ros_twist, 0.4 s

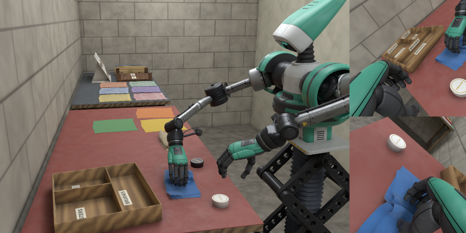R 513 6 15, 0 2 -100, 0 100 2, 39, tips 15 21 124, 21 75 125, 4 74 125, -13 73 122, -28 76 110. L 407 315 185, 11 -21 -97, -93 34 -17, 42, tips 15 -19 124, 21 -75 125, 4 -75 125, -12 -76 122, -28 -78 109. Base. Camera 741 1238 641, -15 -95 -28, -99 16 0

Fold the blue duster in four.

right_twist: {linear: {x: -0.001, y: 0.000, z: 0.003}, angular: {x: 0.00, y: 0.00, z: 0.00}}
right_gripper: {position: 0.002}
right_thumb: {thumb_x: 0.006, thumb_y: 0.080, thumb_z: -0.019}
right_index: {index_x: -0.003, index_y: -0.035, index_z: -0.008}
right_middle: {middle_x: 0.000, middle_y: -0.019, middle_z: -0.005}
right_ring: {ring_x: 0.000, ring_y: -0.010, ring_z: 0.000}
right_little: {little_x: 0.002, little_y: -0.015, little_z: 0.000}
left_twist: {linear: {x: 0.000, y: 0.000, z: 0.000}, angular: {x: 0.00, y: 0.00, z: 0.00}}
left_gripper: {position: 0.042}
left_thumb: {thumb_x: 0.000, thumb_y: 0.000, thumb_z: 0.000}
left_index: {index_x: 0.000, index_y: 0.000, index_z: 0.000}
left_middle: {middle_x: 0.000, middle_y: 0.000, middle_z: 0.000}
left_ring: {ring_x: 0.000, ring_y: 0.000, ring_z: 0.000}
left_little: {little_x: 0.000, little_y: 0.000, little_z: 0.000}
cmd_vel: {linear: {x: 0.000, y: 0.000}, angular: {z: 0.000}}
